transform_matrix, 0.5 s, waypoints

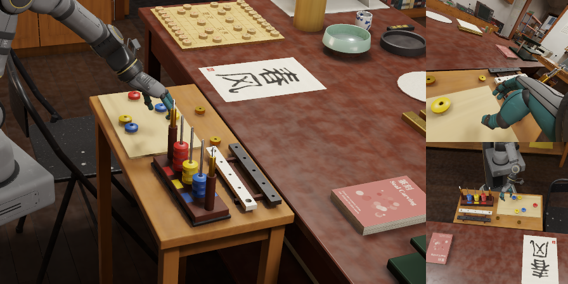R 492 -68 86, 31 7 -95, 24 -97 0, 44, tips 12 11 104, 20 67 106, 5 68 105. Base. Camera -472 -1236 944, 60 60 -53, 74 -67 6
matrix: 0.921 0.239 0.307 0.492 0.227 -0.971 0.075 -0.068 0.316 0.001 -0.949 0.086; gripper: 0.044; thumb: 0.012 0.011 0.104; index: 0.020 0.067 0.106; middle: 0.005 0.068 0.105
base: 0.000 0.000 0.000

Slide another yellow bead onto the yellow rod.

matrix: 0.883 0.354 0.308 0.567 0.334 -0.935 0.116 -0.020 0.329 0.000 -0.944 0.050; thumb: 0.013 0.011 0.104
